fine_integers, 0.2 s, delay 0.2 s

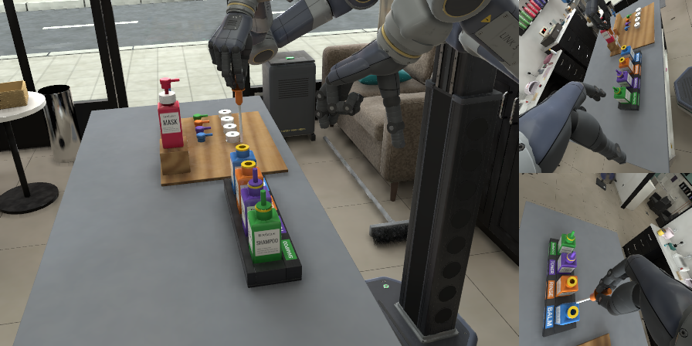R 466 33 307, 0 -1 -100, 61 79 0, 0, tips 16 37 124, 23 51 125, 6 54 125, -10 43 56, -22 42 51. L 381 448 351, 0 0 -100, -48 87 0, 96, tips 15 12 123, 23 -106 124, 6 -106 125, -10 -40 66, -21 -39 60. Base. Camera 683 1043 627, -22 -86 -46, -96 26 -3
46631,3321,30672,10142,29718,-88,6,1616,3723,12417,2309,5072,12490,560,5386,12541,-1011,4304,5606,-2186,4178,5111,38124,44760,35061,7857,-30386,22,9600,1514,1231,12299,2322,-10553,12429,594,-10618,12530,-1013,-3996,6582,-2129,-3854,6009,0,0,0

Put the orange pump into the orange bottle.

46634,9050,29949,9405,29985,-74,52,1416,4623,12017,2235,4789,12384,541,4726,12236,-1031,4355,5643,-2126,4100,5148,38129,44726,35081,7853,-30388,17,9600,1507,1198,12309,2258,-10566,12423,550,-10620,12530,-1023,-4001,6582,-2075,-3865,6052,-2,-5,0
